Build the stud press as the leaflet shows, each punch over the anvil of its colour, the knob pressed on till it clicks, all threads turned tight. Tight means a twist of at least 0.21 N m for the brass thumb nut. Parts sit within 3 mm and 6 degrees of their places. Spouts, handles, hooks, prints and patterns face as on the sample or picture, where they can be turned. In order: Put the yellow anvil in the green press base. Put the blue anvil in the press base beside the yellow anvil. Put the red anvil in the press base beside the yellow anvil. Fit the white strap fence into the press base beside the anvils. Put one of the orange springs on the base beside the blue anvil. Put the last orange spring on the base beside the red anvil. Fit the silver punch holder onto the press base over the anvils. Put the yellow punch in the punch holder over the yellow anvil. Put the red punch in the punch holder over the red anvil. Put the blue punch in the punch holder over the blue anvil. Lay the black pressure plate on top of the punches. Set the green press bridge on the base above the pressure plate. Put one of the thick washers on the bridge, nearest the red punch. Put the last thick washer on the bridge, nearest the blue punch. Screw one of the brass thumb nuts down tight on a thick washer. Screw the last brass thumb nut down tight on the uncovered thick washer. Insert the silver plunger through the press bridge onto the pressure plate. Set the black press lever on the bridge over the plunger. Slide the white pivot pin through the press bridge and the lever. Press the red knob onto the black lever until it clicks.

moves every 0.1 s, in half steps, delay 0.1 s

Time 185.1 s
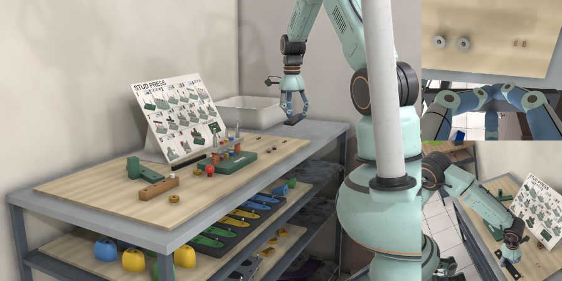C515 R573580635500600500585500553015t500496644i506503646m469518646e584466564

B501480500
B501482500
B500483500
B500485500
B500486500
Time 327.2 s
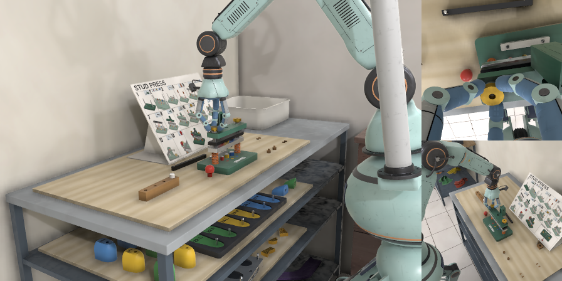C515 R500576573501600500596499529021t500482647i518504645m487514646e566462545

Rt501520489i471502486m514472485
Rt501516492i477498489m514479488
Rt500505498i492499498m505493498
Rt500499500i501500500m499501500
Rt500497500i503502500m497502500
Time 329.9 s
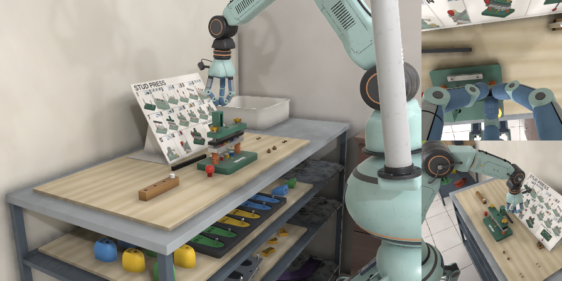C515 R508567619494599509592503538019t500482646i515508646m485509646e570465560

R513548588510494503500
R513550585508494502500t500499500
R513552585509494500500
R512554582509496500500
R512554578508496502500
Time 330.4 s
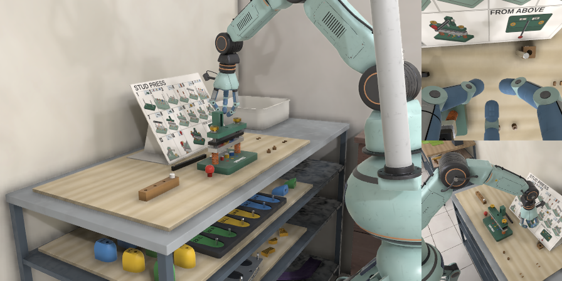C515 R512581643492599515590500543023t500480646i516509647m483510647e566477574

R510552568506496501500
R509544552504498500500
R504532531
R503518515
R500506504502500501500
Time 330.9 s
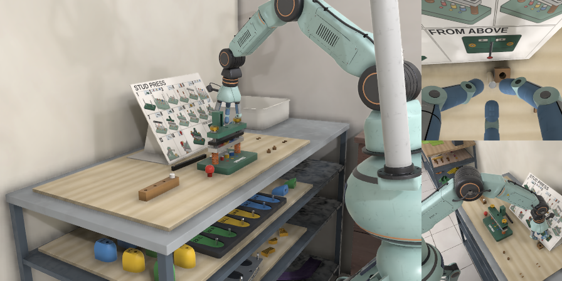C515 R514591655492598518589500545023t500480646i517509647m483510647e564486582

hold
hold
R501512498
R499524497
R499528497502500501500
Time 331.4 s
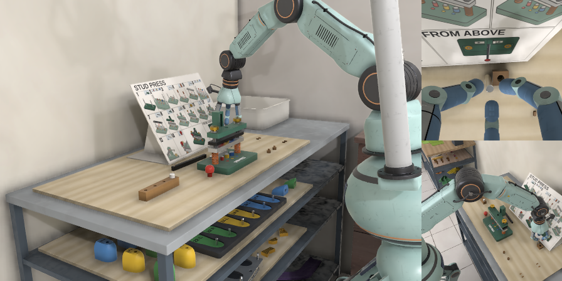C515 R514594655491598518589500545023t500480646i517509647m483510647e563487582

R500524500
R500516500
hold
hold
hold
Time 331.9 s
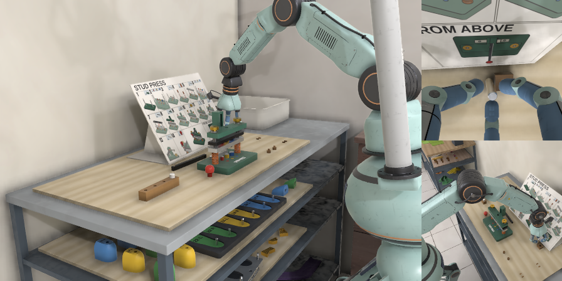C515 R514597655491598519589500545023t500480646i517509647m483510647e563488583

Rt500505500i495497500m504498500
hold
Rt500505500i495497500m504497500
Rt500505500i495497500m504497500
Rt500505500i495497500m504497500
Rt500505500i495497500m505498500
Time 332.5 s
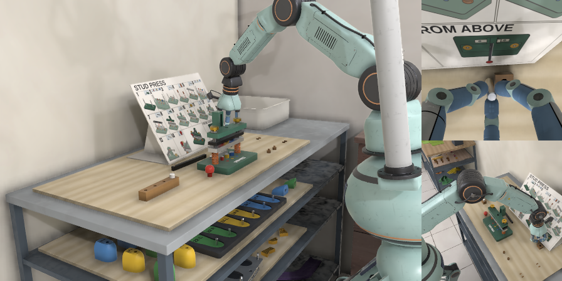C515 R514597655491598519589500545010t500488647i510506647m488507647e563488583

Rt500502499i496498498m503498498
Rt500506496i490494493m509495494
Rt500511493i484491489m515491490
Rt500513493i483491489m516491490
Ri484491490
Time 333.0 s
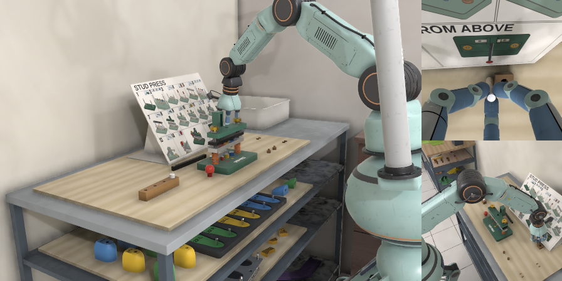C515 R514598655491598519589500545006t500489646i508505646m489506646e563488583

Rt500512494
hold
hold
R500488500
R500478500
R500474500
